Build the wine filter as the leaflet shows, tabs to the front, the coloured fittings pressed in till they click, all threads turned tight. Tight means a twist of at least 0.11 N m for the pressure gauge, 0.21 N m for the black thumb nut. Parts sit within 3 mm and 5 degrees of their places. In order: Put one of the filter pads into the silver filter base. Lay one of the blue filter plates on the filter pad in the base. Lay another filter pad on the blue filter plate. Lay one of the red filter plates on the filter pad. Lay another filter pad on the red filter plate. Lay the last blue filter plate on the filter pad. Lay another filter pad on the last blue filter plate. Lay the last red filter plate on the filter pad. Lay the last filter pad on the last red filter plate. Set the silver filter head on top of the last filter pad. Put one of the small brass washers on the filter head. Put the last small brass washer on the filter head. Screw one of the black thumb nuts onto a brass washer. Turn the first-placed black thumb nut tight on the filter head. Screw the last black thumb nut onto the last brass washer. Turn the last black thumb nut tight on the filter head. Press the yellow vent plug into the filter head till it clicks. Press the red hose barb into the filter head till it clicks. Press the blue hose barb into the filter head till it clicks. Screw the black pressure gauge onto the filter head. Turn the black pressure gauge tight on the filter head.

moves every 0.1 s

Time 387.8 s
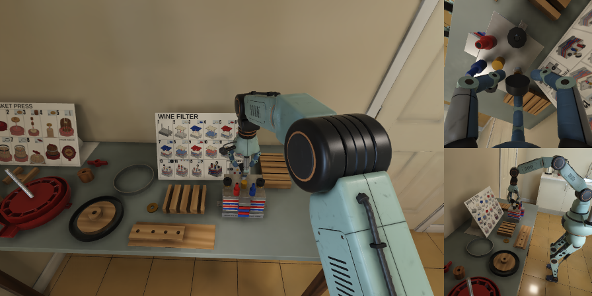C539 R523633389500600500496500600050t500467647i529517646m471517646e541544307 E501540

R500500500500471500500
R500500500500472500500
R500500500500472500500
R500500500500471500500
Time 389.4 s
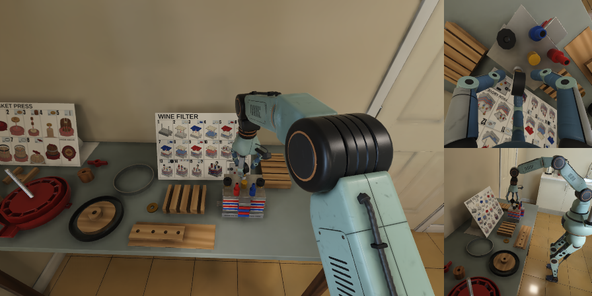C539 R523633389499600500402500478050t500467647i529517646m471517646e541544307 E501540

R500500500500472500500
R500500500500472500500t500505500i496498500m503498500
R500500500500471500500
R500500500500471500500t500505500i496498500
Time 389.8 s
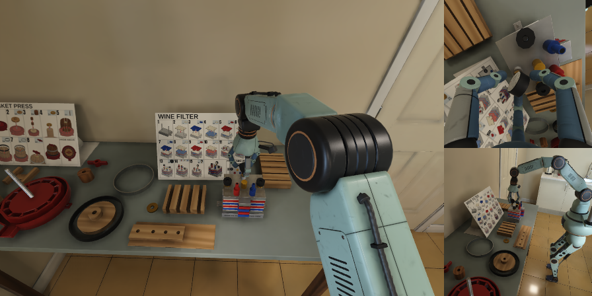C539 R523633389500600500421500439045t500471647i526516646m473516646e541544307 E501540

R500500500500471500500t500505500i496497500m503498501
R500500501500473500500t500505500i501500500m503498501
R500500501500484500500t500505500m503498500
R500500500t500505500m504497500
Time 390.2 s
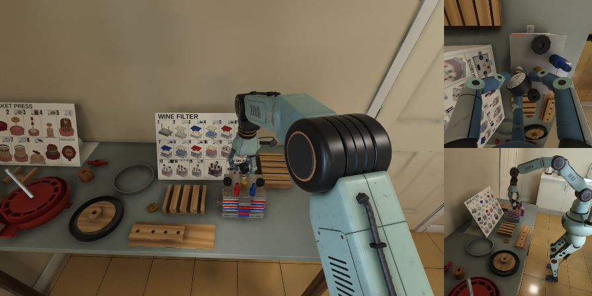C539 R523633389500600500448500415038t500477647i526515647m476514647e541544307 E501540

Rt500505500m505497500
R500500500500500500500t500505500
Rt500505500m505497500
R500500500t500500499m505497500
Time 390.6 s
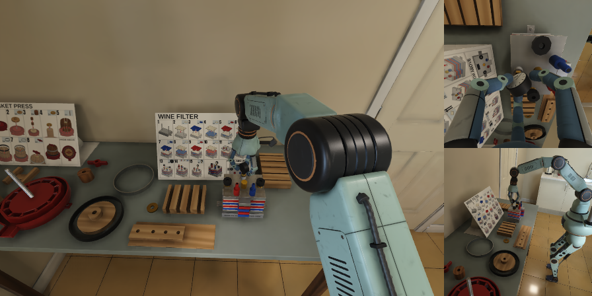C539 R523633389500600500448500415031t500482647i526515647m481511647e541544307 E501540

Rt500499500m505497500
Rm505497500
Rt500501500i499499500m502499499
Rt500506498i493496498m506496497
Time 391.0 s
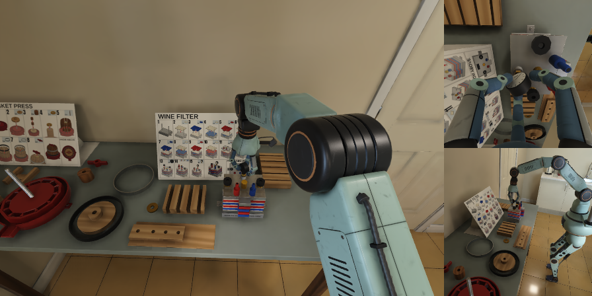C539 R523633389500600500448500415028t500481647i526515647m485509647e541544307 E501540

Rt500509496i490494496m509494494
hold
Rt500508497i492495497m510494495
hold
R500499500500504500500
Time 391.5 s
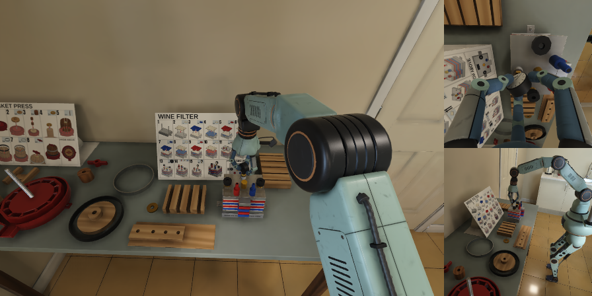C539 R523633389500600500447500415025t500483646i524514646m486509646e541544307 E501540

R500499500500522500500
R500499500500543500500
R500499500500553500500m508492495
R500500500500554500500t500509496i490496497m510491495
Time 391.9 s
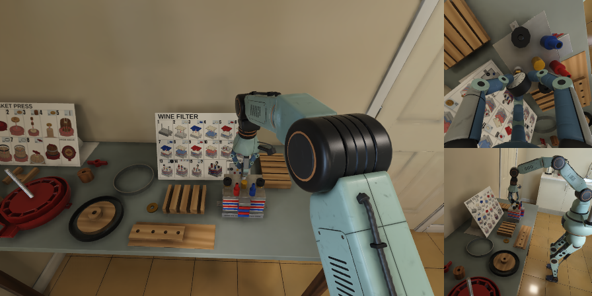C539 R523633389500600500407500462025t500483646i524513646m486509646e541544307 E501540

R500500500500553500500t500510495i488495496m511491493
R500499500500554499500t500511495i487494496m512490493
R499499500500554499500
R499499500500554500500
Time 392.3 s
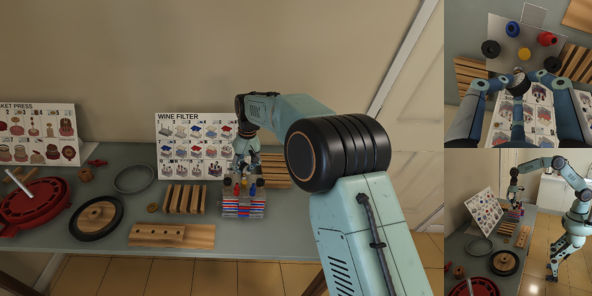C539 R523633389500600500409500541024t500483646i523512646m486508646e541544307 E501540

R499500500501555500500
R500500500500554500500
R499499500500554500500
R499500500500554500500
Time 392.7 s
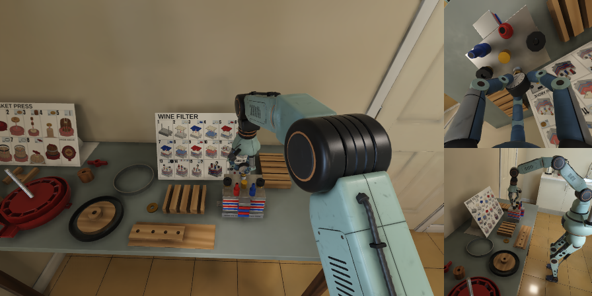C539 R523633389500600500467500594024t500483646i522512646m485508647e541544307 E501540

R499500500501555500500
R500500500501554500500
R499500500500554500500
R499500500500554500500
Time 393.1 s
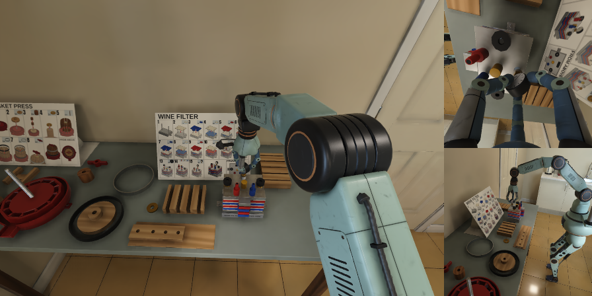C539 R523633389500600500546500589023t500483646i522513646m485508647e541544307 E501540

R499500500500554500500
R499500500500554500500
R499500500500554500500
R499499500500554500500
